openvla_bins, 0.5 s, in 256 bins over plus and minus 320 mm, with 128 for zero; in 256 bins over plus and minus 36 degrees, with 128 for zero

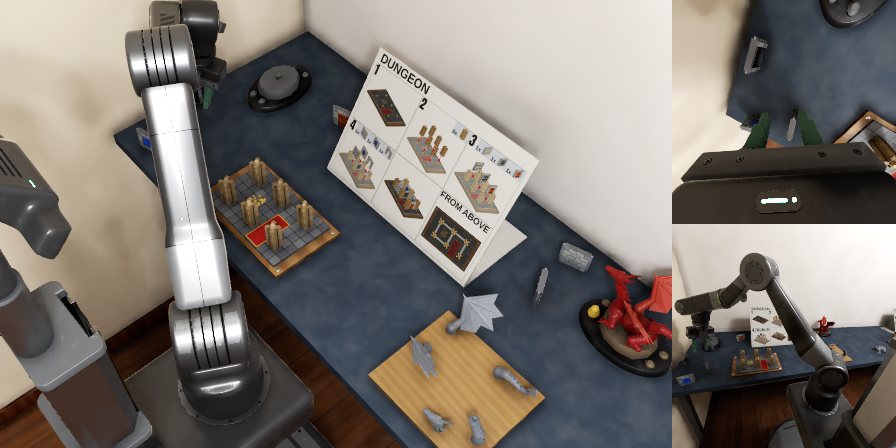R -309 -278 1683, -19 56 81, 94 35 -2, 40. Base. Camera 1271, -1 -62 -79

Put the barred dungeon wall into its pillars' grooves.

116 105 153 137 168 204 94 128 128 128
